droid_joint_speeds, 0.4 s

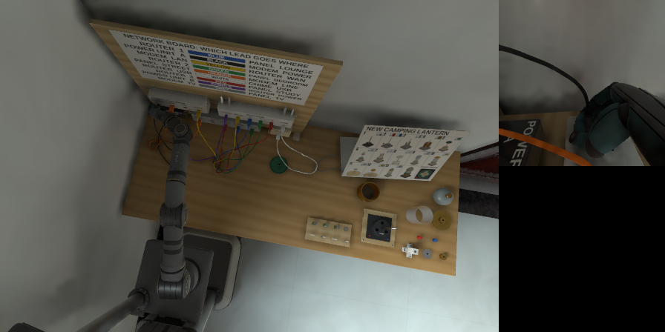R joints -8 62 1 42 -99 -45 44, 729 239 186, 69 30 -65, -1 91 41, 0, tips 14 33 90, 16 41 91, 5 38 53. Torso joints 504. Base. Camera 322 -216 1356, 19 2 -98, 18 -98 1

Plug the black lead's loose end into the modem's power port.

[0.00, 0.02, -0.01, -0.04, -0.01, -0.01, 0.02, 0.99, 0.000, 0.000, 0.000, 0.000, 0.000, 0.000, 0.000, 0.000, 0.000, 0.000, 0.000, 0.000, 0.000]
